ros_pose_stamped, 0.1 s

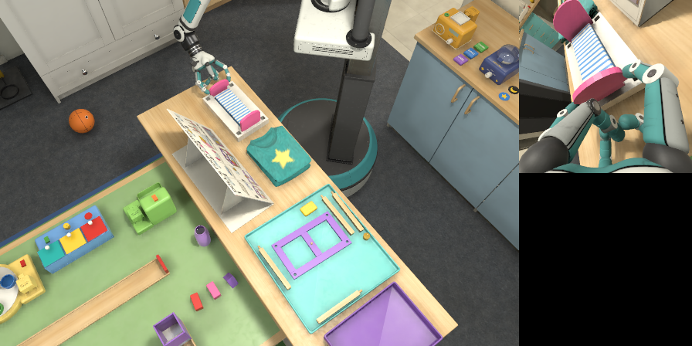R 482 227 56, -61 55 -58, 41 -40 -82, 39, tips 0 28 101, 51 -17 147, 16 22 108, -16 22 108, -52 -16 147. Base. Camera 32 1398 1518, 12 -47 -87, -98 -19 -3
pose: {position: {x: 0.4819, y: 0.2274, z: 0.0556}, orientation: {x: -0.815, y: -0.351, z: 0.193, w: 0.418}}
gripper: {position: 0.0387}
thumb: {thumb_x: 0.0000, thumb_y: 0.0277, thumb_z: 0.1005}
index: {index_x: 0.0509, index_y: -0.0174, index_z: 0.1472}
middle: {middle_x: 0.0156, middle_y: 0.0223, middle_z: 0.1078}
ring: {ring_x: -0.0158, ring_y: 0.0221, ring_z: 0.1081}
little: {little_x: -0.0522, little_y: -0.0160, little_z: 0.1472}
base: {forward: 0.0000, left: 0.0000, turn_left: 0.000}

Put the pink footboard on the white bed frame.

pose: {position: {x: 0.4824, y: 0.2274, z: 0.0505}, orientation: {x: -0.815, y: -0.351, z: 0.193, w: 0.419}}
thumb: {thumb_x: 0.0000, thumb_y: 0.0276, thumb_z: 0.1006}
index: {index_x: 0.0371, index_y: -0.0161, index_z: 0.1452}
middle: {middle_x: 0.0155, middle_y: 0.0223, middle_z: 0.1079}
ring: {ring_x: -0.0156, ring_y: 0.0214, ring_z: 0.1091}
little: {little_x: -0.0397, little_y: -0.0150, little_z: 0.1457}
base: {forward: 0.0000, left: -0.0001, turn_left: 0.000}
